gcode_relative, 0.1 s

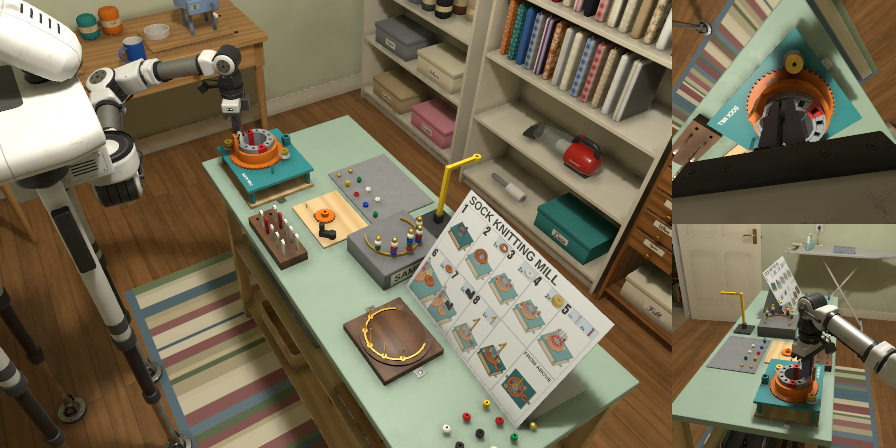R 614 157 155, 0 0 -100, 50 86 0, 5. Base. Camera 179 -1167 1083, 36 62 -69, 86 -50 0

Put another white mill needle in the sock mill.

G91 G1 X0.0 Y0.0 Z0.0 A0.0 B0.0 C0.0 S20.4
